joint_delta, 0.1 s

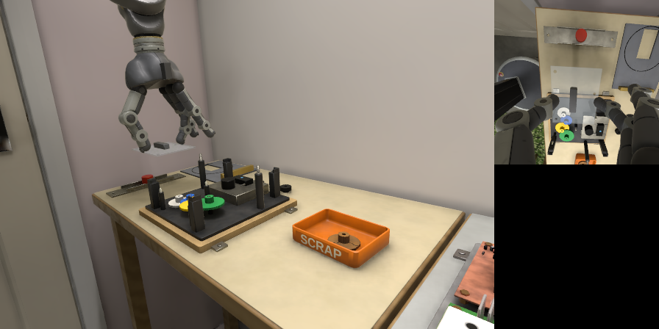R joints -61 25 -57 103 2 75 -13, 551 135 938, 1 0 -100, 98 -21 1, 63, tips 0 -44 176, 30 99 175, 0 42 178, -30 105 172. Torso joints 625. Camera 138 -383 1028, 79 56 -25, 57 -82 -7

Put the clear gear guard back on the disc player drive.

R503460482538471490486485t500508499i500500500m500487497r500503498
